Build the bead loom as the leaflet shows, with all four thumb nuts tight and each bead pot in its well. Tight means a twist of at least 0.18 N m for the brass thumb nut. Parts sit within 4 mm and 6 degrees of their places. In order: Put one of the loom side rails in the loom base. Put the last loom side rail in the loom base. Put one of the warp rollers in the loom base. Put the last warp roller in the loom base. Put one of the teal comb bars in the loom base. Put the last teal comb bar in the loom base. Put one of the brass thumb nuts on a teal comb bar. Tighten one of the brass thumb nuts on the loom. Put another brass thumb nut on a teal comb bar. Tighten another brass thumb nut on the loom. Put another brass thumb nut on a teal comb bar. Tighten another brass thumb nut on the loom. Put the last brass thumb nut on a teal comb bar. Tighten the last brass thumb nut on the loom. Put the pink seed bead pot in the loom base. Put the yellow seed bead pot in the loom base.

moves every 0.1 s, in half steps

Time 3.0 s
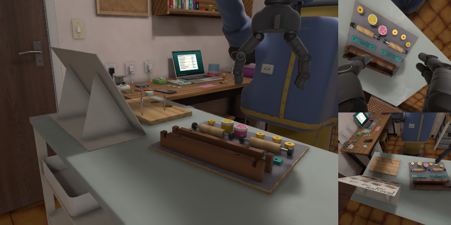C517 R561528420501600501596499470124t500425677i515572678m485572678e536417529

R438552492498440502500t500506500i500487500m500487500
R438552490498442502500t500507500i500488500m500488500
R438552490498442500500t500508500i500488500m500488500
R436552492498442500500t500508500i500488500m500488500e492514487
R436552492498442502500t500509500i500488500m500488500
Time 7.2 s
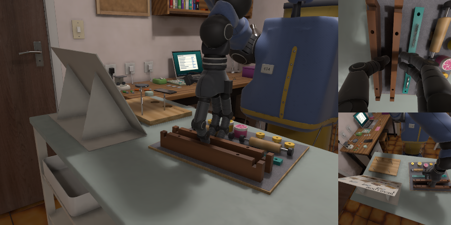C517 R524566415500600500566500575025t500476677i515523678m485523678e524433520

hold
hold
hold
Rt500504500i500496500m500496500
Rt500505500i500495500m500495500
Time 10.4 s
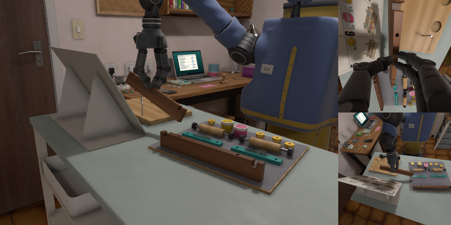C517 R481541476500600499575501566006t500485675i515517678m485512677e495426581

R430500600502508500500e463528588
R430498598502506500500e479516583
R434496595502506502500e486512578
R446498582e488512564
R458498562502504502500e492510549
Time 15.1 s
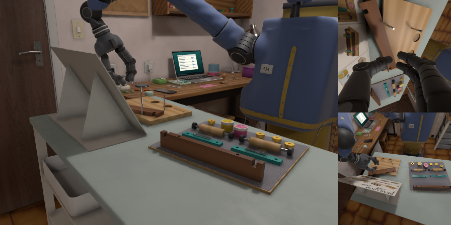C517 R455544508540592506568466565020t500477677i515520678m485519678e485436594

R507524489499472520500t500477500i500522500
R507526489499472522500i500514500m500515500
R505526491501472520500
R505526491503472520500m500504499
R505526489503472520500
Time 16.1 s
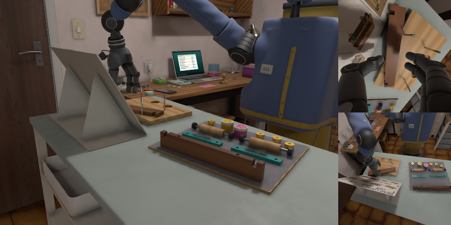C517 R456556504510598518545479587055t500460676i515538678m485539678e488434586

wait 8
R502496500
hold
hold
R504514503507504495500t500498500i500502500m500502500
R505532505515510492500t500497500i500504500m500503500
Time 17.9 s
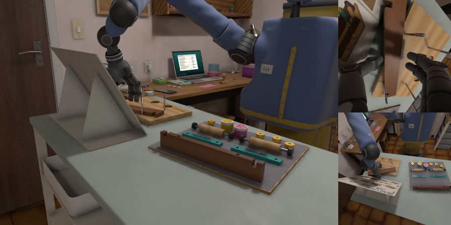C517 R456567506516595527548469582061t500457676i515541678m485541678e484440577

hold
R502496500
hold
R502498500
R502502500
R504506501500502500500
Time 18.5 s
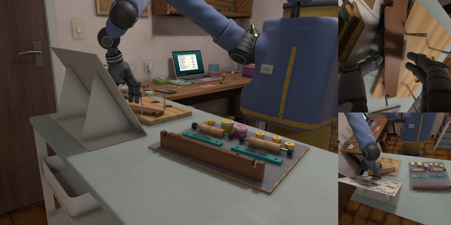C517 R456568506516595527548469582061t500457676i515541678m485541678e484441577

R504508501
R504508501
R504508501
R504506501
hold
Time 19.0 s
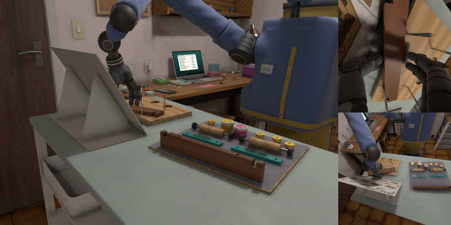C517 R457571506516595526549469582061t500458676i515541678m485541678e483442578

R502496500
hold
hold
hold
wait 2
R504498503
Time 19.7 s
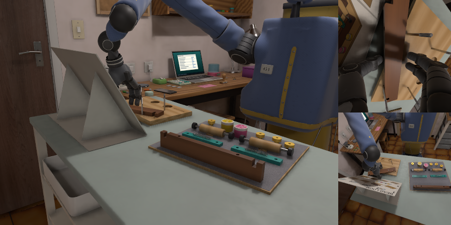C517 R457571506516595526549469582061t500457676i515541678m485541678e483442578

R507498505
R507496505
R504496503
R504494503
R504492501
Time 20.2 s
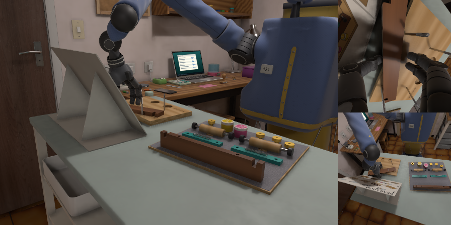C517 R457571507516595526549469582062t500457676i515541678m485541678e483442579

R504490501
R504486501
R504484501
R504484503
R505484505
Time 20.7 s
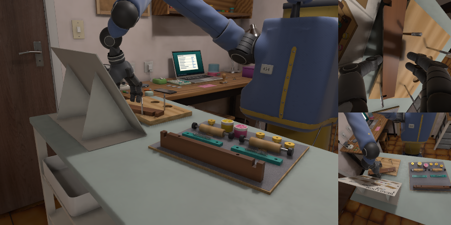C517 R458568508516595526549469582062t500457676i515541678m485541678e483441580

R505482505
R507482505
R509484507
R509484509
R508484511
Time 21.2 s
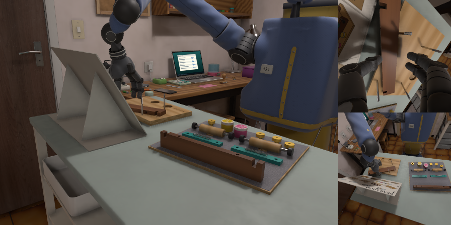C517 R459564510516595526549469582062t500456677i515541678m485541678e485438583

R508486511
R510488511
R509490509
R509492509
R509492509
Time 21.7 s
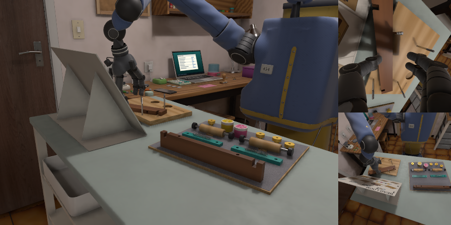C517 R460562513516595526549469582062t500456677i515541678m485541678e485437586

R507492509
R507492507
R507494507
R507494507
R507496507
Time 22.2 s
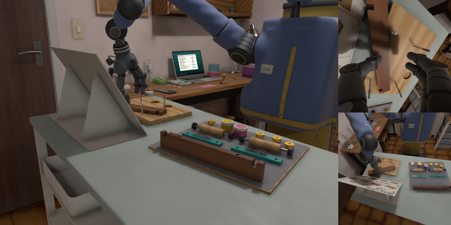C517 R462561515516595526549469582062t500457676i515541678m485541678e485436589

hold
R504496503
R504496501
hold
hold
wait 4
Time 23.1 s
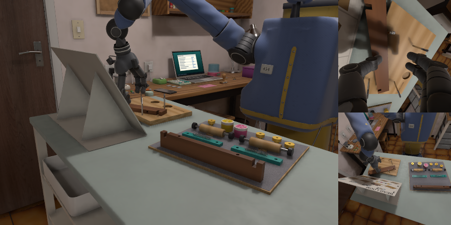C517 R462561516516595526549469582062t500457676i515541678m485541678e485436590

R483494494500490502500t500497500i500503500m500503500
R462494489500482502500
R454500486500478500500e508498453
R456510488500478500500t500499500
R473520493500486502500
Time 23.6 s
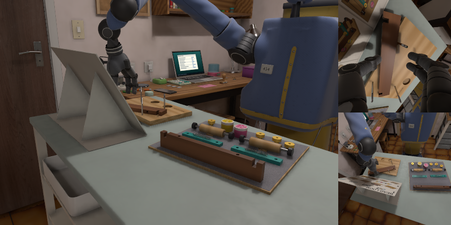C517 R453562513513595529536469588067t500454676i515544678m485544678e487435581

R492530499
R503532504
R505528505
R504520503
R504510503
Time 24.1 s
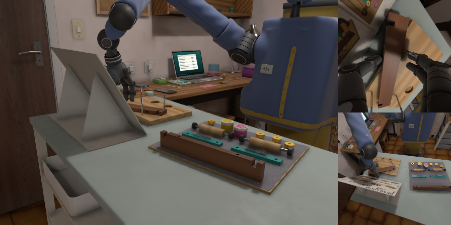C517 R451570514511595529534469589067t500454676i515544678m485544678e484439581

R504504503
hold
hold
hold
R504496501
R505496505
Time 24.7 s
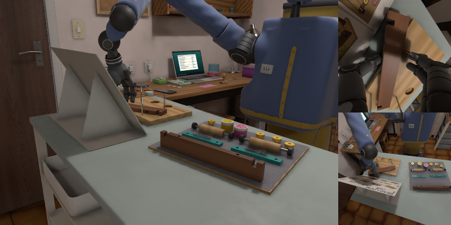C517 R452571514511595529534469589067t500454676i515544678m485544678e484440582

R505498509500498500500
R505498509
R505496507
R502498498t500502500
hold
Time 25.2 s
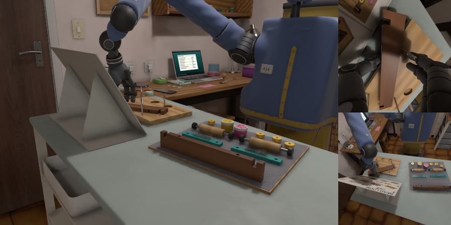C517 R452571515511595529534469589067t500454676i515544678m485544678e484440583

Rt500502500
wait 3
R504496501
R504494503
hold
hold
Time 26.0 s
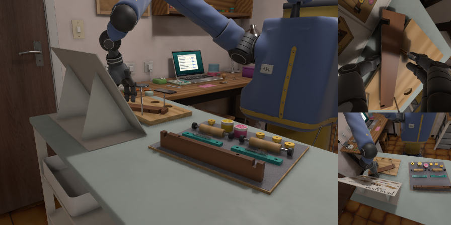C517 R452571516511595529534469589068t500453677i515544678m485544678e484439583

R504494501
R502492500
R502488500
R502486498
R502484498
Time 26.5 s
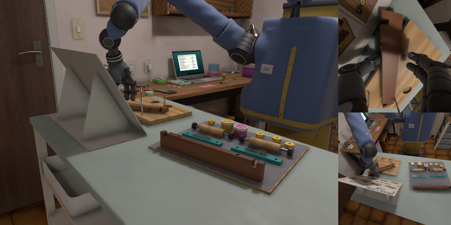C517 R452569515511595529534469589068t500453677i515544678m485544678e484439583

R502484500
R502484500t500503500
R504484501
R504484503
R505484505
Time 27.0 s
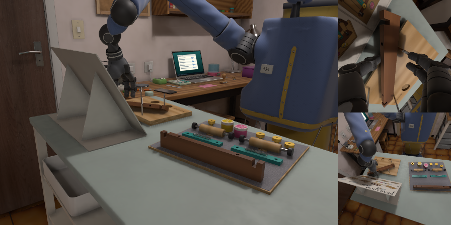C517 R452565516511595529534469589068t500454677i515544678m485544678e486437584

R505484505
R505484505
R505486507
R505488507
R505488507
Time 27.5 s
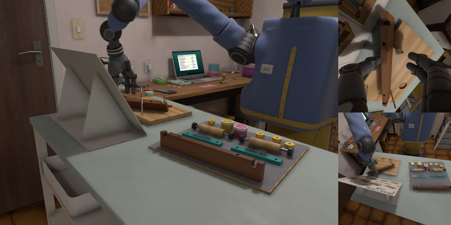C517 R453562518511595529534469589066t500455677i515544678m485544678e486435586

R507490507
R507492507t500499500
R507492507
R505492507
R505494507t500499500
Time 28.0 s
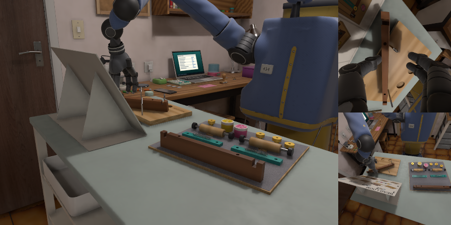C517 R454561520511595529534469589066t500455677i515544678m485544678e487434588

R505494507
R505494507
R505496505
R505498505
hold
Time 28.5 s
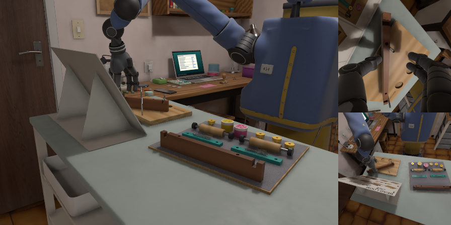C517 R454561521511595529534469589067t500454677i515544678m485544678e487434590

hold
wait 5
R503498496496500501500t500502500i500498500m500499501
R505500491494500503500t500506499i500495499m500496500
R507502491491500505500t500505500i500495500m500495500
R509504489489500506500t500504500m500497500
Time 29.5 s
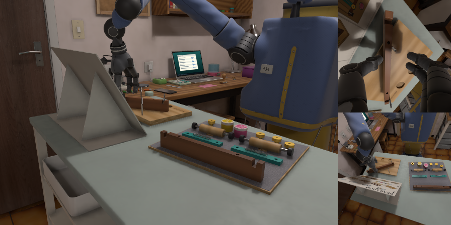C517 R455561520509596525534473590059t500459676i515541678m485541678e486434594

R511504489486500504500t500511498i500492499m500491499
R512504486484500504500t500505500i500495500m500495500
R513504488483500506500t500504500i500495500m500495500
R515504492483500506500t500501500i500499500m500499500e481528557
R515502492485502506500t500509498i500493499m500493499e477536555
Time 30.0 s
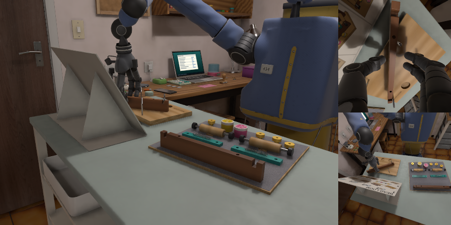C517 R457563516504599512535487593046t500465676i515534678m485534678e483438606

R513502492485502506500t500504500i500496500m500496500e477538552
R511502492486500504500t500503501i500496501m500496501e480536545
R509500495490500503500t500501502i500497501m500497501e483532537
R507500495492500503500t500503501i500496501m500496501e487526526
R505498495494500503500t500504500i500495500m500495500
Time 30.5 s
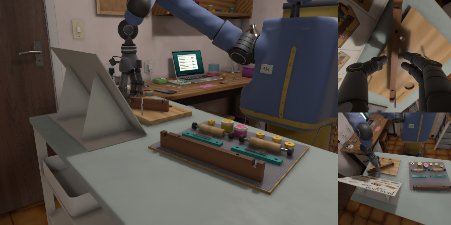C517 R459564515501600502536498593036t500471677i515529678m485529678e479446616

R503498496t500505499i500496499m500496499
Rt500509497i500493498m500493498
Rt500501500i500499500m500499500
Rt500502501i500497501m500497501
Rt500501502i500497501m500497501
